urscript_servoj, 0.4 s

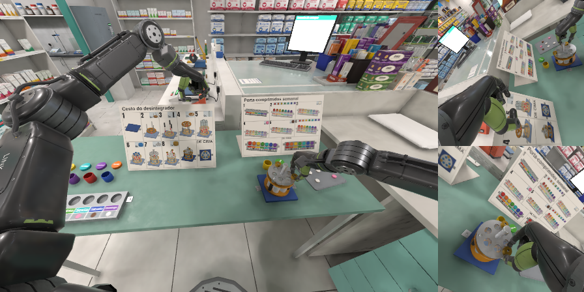R joints 99 57 -105 116 61 -56 55, 497 -200 114, 0 0 -100, 97 26 0, 9, tips 14 29 125, 16 62 126, 7 45 69, -10 41 63, -22 40 56. L joints 105 37 -80 63 106 -78 -22, 604 200 321, 0 0 -100, -64 77 0, 16, tips 17 -25 107, 17 -69 108, 7 -44 74, -10 -41 66, -21 -39 60. Torso joints 454. Base. Camera 107 15 551, 74 14 -65, 19 -98 0
servoj([1.7274, 1.0024, -1.8384, 2.0289, 1.0589, -0.9741, 0.9561]) # right
rq_move(232) # right
set_thumb([0.014, 0.029, 0.125]) # right
set_index([0.016, 0.062, 0.126]) # right
set_middle([0.007, 0.045, 0.069]) # right
set_ring([-0.010, 0.041, 0.063]) # right
set_little([-0.022, 0.040, 0.056]) # right
servoj([1.8372, 0.6505, -1.3989, 1.0942, 1.8587, -1.3595, -0.3769]) # left
rq_move(212) # left
set_thumb([0.017, -0.025, 0.107]) # left
set_index([0.017, -0.069, 0.108]) # left
set_middle([0.007, -0.044, 0.074]) # left
set_ring([-0.010, -0.041, 0.066]) # left
set_little([-0.021, -0.039, 0.060]) # left
set_torso([0.454])
set_base([0.000, 0.000, 0.0000])

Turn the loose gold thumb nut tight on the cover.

servoj([1.7274, 1.0016, -1.8383, 2.0292, 1.0590, -0.9746, 0.9573]) # right
rq_move(213) # right
set_thumb([0.009, 0.025, 0.125]) # right
set_index([0.020, 0.066, 0.126]) # right
set_ring([-0.010, 0.041, 0.062]) # right
set_little([-0.021, 0.041, 0.055]) # right
servoj([1.8372, 0.6501, -1.3989, 1.0934, 1.8587, -1.3595, -0.3773]) # left
rq_move(211) # left
set_thumb([0.016, -0.025, 0.107]) # left
set_index([0.017, -0.068, 0.108]) # left
set_middle([0.007, -0.044, 0.073]) # left
set_ring([-0.010, -0.040, 0.066]) # left
set_base([0.000, 0.000, 0.0005])
